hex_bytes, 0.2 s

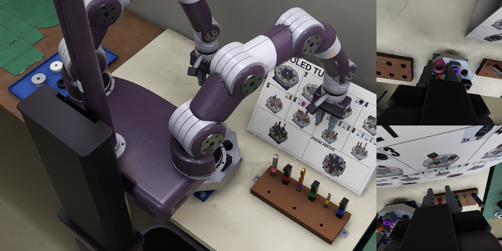R 355 1180 959, -1 100 0, 77 0 -64, 30. L 15 1154 1110, 1 100 1, 77 0 -64, 33. Base. Camera 1362, -3 77 63, 100 4 0

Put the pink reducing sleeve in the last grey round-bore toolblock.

8027FB80C800800800ADB7C081780980D7FC800C48800800800
